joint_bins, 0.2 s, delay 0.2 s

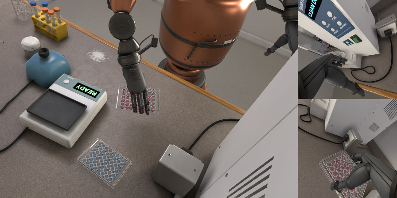R joints 45 42 7 97 57 14 -98, 481 -412 102, -4 18 -98, 100 1 -3, 81, tips 19 -4 104, 19 97 101, 2 85 105, -14 80 102. L joints -46 48 -22 94 -49 24 70, 547 -65 267, 0 0 -100, -100 0 0, 81, tips 13 10 103, 18 -89 104, 3 -89 105, -11 -90 102. Torso joints 293. Camera 890 -562 630, -59 25 -77, 24 96 13

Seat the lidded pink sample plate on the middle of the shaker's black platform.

127 133 109 106 120 143 155 215 128 128 128 128 128 128 128 128 128 128 128 128 128 128 128 128 128 128 128 255 128 128 128 128 128 128 128 128 128 128 128 128 128
